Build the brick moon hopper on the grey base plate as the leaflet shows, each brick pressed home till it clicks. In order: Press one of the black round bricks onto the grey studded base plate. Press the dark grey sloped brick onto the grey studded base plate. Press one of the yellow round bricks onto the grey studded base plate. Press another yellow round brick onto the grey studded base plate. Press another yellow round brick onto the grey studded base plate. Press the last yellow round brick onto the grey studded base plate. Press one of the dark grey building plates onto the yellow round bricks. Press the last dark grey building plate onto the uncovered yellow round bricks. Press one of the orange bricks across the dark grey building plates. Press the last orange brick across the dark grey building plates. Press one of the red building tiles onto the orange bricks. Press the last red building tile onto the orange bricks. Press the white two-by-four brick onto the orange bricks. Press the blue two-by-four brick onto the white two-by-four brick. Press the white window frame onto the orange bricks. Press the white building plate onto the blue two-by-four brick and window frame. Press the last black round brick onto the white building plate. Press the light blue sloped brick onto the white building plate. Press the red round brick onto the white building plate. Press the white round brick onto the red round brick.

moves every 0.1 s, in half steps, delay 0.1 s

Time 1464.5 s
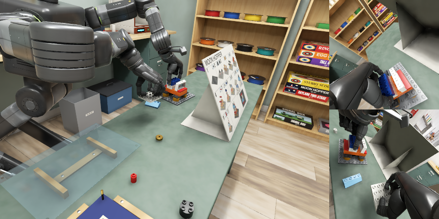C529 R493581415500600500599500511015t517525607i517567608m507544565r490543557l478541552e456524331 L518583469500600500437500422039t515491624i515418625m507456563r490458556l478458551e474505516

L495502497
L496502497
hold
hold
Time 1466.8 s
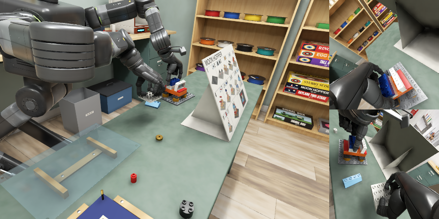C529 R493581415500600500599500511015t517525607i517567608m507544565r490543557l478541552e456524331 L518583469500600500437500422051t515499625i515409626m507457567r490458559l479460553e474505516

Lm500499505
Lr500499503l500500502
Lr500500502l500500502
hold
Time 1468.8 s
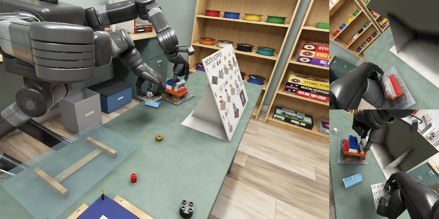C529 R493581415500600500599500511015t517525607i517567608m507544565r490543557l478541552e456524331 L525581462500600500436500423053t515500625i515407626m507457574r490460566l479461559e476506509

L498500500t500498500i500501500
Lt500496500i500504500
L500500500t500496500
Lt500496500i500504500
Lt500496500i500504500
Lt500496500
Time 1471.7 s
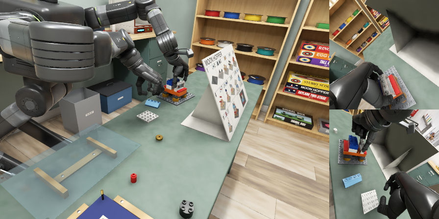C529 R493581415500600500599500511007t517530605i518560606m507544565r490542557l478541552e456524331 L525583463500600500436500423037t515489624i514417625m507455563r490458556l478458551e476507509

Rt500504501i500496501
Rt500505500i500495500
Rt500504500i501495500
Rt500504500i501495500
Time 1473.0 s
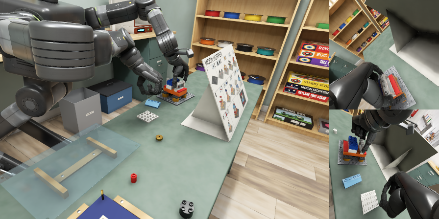C529 R493580415500600500599500511000t517539606i519551608m507543574r490541566l479539559e456523331 L525583463500600500436500423041t515491624i514414625m507455563r490458556l478458551e476507509

Rt500502499i500498499m500500497r500500497l500500497 Lt500510500i500489500m500501506r500503503
Rm500500497r500500497l500501498 Lt500508500i501492500m500502507r500502506l501502505
Rr500501498 Lt500504500i501498500m500501507l501501503
R498500500 Lm500500505l501501506
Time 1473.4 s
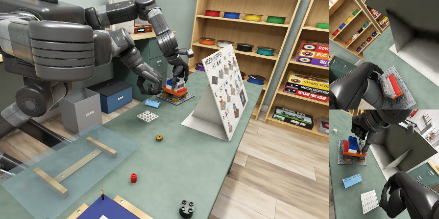C529 R493580415500600500599500511000t518539606i519551608m507543570r490541562l478540556e456523331 L525583463500600500436500423054t515500624i514405625m507457568r490460559l478460553e476507509

R498494500t500500499i500500499 L498500500t500499500r500500502
R496486499t500493501i499510500m500500502r500500502l500500501 Li500501500m500499502r500500502l500501504
R493484496t499486500i498517500l500500502 Lr500500502
R491490496t499482501i497520500r500500502 Lr500500502
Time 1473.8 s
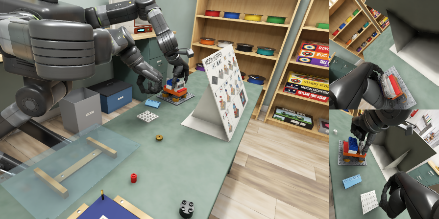C529 R493579415500600500599500511000t517538606i519553607m507543569r490541561l478540555e456523331 L525583463500600500436500423053t515500624i515406625m507457573r490460563l479461559e476506509

R489506496t499487501i498515500m499500502r500500502l500500502 L496496497r500500502
R489526496t500493501m499500504r500500502 L496490497
R491548494500498500500t500497500 L498476502
R495564497t500499499r500499501 L499458506500504500500
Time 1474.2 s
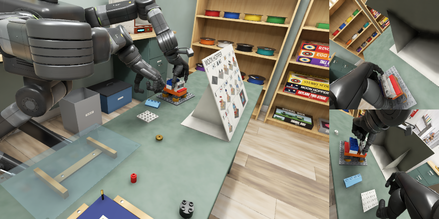C529 R491579414500600500599500511023t516520607i516574608m506543572r490541564l478540558e456523331 L525582463500600500436500423053t515499624i515407625m507456574r490460566l478461560e475506509

R496562497r500499501l501499501 L501452527500514500500t500495500i500506500
R496544499e513520515 L502460553500526500500t500489500i500512500
R498524500r500500501e513506515 L503476586500542500500t500488500i500512500
R498510500 L506490613500554500500t500489500i500512500e444500638
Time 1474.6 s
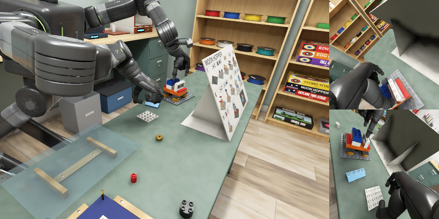C529 R491590414500600500599500512024t516520606i516575608m506543574r490540566l479540559e456530331 L525574469500600500429500429045t515495624i515413625m507456574r490460566l478461560e472501517

L507498630500562500500t500490500i500512500e424514656
L506500634500566500500t500491500i500510500e411530652
L507502632500566498500t500491500i500505500e401538638
L506508634500566500500t500499499i500504499e402546615
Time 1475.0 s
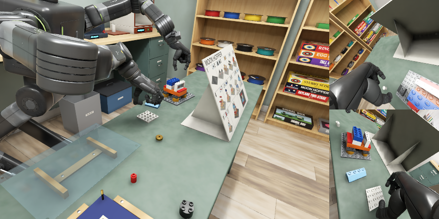C529 R491591415500600500599500512024t516520606i516575608m506543574r490540566l479539559e456529331 L527572493500600500407500463024t515482625i515428625m507456574r490460566l478461560e458502546

L507516628500564498500t501488497i502516496m500500498r500499498l501499498
L506538624500560498500t500498500i500501500m499500500r500499500l501500500
Re511500514 L505558601500550498500t501490499i501507499m500500499r500500499l500500499e455568544
L502572572502536498500t500503501i499492502m500500502r500500501l500500501
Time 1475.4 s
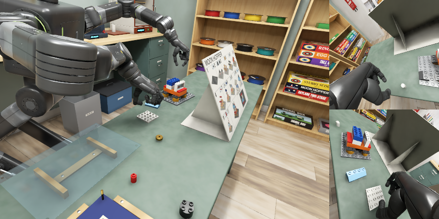C529 R491591414500600500599500512024t516520606i516575608m506543574r490540566l479539559e456530331 L529576519500600499400500507010t515472623i516439623m506456573r490459565l479461559e439512565

L501566537502520500500m500500501
L497546514r500500501
L496522499500502500500
hold
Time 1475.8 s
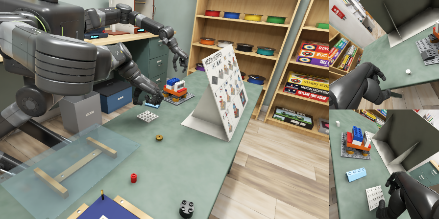C529 R491591414500600500599500512024t516520606i516575608m506543574r490540566l479539559e456530331 L530588530500600500403500523016t515475624i515431625m506456574r490460566l479461559e436520569

hold
L496500497
hold
hold
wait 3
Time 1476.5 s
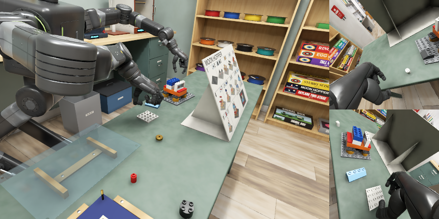C529 R491591414500600500599500512024t516520606i516575608m506543574r490540566l479539559e456530331 L529589530500600500403500524017t515475624i515431625m506456574r490460566l479461560e436520569

R498512498
R499522496
R499536496
R499542496
R498546498
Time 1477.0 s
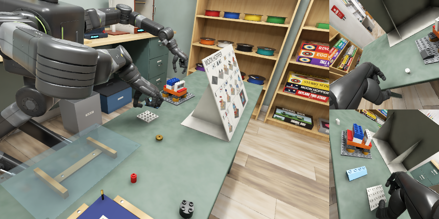C529 R491595414500600500599500512024t516520606i516575608m506543574r490540566l479539559e456532331 L529589530500600500403500524017t515475624i515431625m506456574r490460566l479461560e436520569

R498540500t500502500i500497500
R498530500t500504500i500495500
R496520497i501495500e513504517
R499510496i500495500
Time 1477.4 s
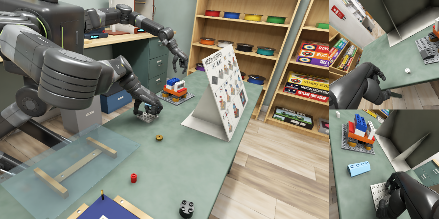C529 R491602414500600500599500512021t517521606i517572608m506543574r490540566l479539559e457537332 L529589530500600500403500524017t515475624i515431625m506456574r490460566l479461560e436520569

Rt501503500i501495500
R498504498i501495500
Rt501503500i500500499
Rt500499500i500499499
Rt500501499i500497498m500500498r500500498l500500499
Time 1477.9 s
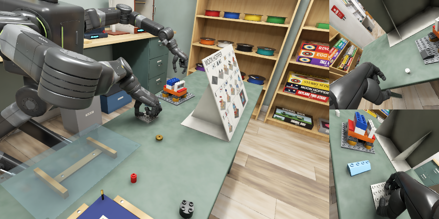C529 R491603414500600500599500512015t517525606i517567607m506543574r490540566l479539559e457537332 L529589530500600500403500524017t515475624i515431625m506456574r490460566l479461560e436520569

Rt500502499i501495499m501500497r500500497l500500497
Rm501500497
Rm500500497r500500497
Rm500500497r500500497l501501498
R498500498m500500497l501501498
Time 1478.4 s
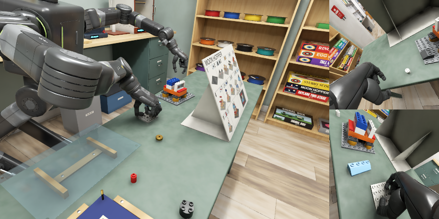C529 R491603414500600500599500512015t517525606i518567608m507543571r490540563l479539556e457537332 L529589530500600500403500524017t515475624i515431625m506456574r490460566l479461560e436520569

R498496498m500500497r500500497l500501498
R498490498
R498484498m500500497r500501498l500500498
R498480500
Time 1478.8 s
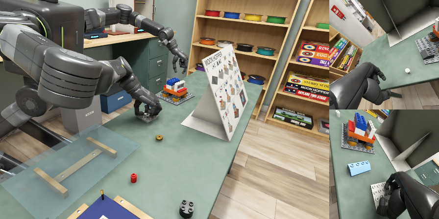C529 R491602414500600500599500512015t517525607i518567608m506543567r490540560l479541554e457536332 L529589530500600500403500524017t515475624i515431625m506456574r490460566l479461560e436520569

R506460511
R518428532m500501499r499501499l500501499
R536400564e555438572
R553388594e569430605
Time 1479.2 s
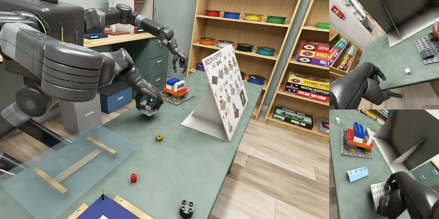C529 R493594417500600500599500512015t517525607i518567608m506544565r490541558l479541552e459532334 L529589530500600500403500524017t515475624i515431625m506456574r490460566l479461560e436520569

R565402617500502500500e572442632
R569434626e564466643
R571466628e553486647
R569488626500502498500e542500651
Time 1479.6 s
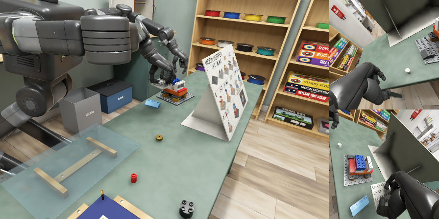C529 R505575439500600500599500511015t517525607i518567608m506544564r490542558l478541552e471520355 L530589530500600500403500524017t515475624i515431625m506456574r490460566l479461560e436520569

R561500612e528506638
R550504587
R534512556
R516524523
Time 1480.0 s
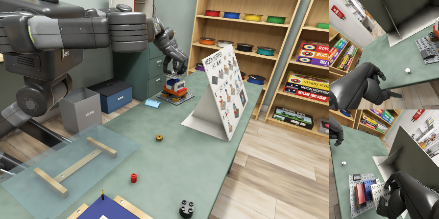C529 R518573462499600499599501510015t517525607i518567608m506544564r490542558l478541552e476520379 L530589530500600500403500524017t515475624i515431625m506456574r490460566l479461560e436520569

R504530503
R499526496
R498516498
hold
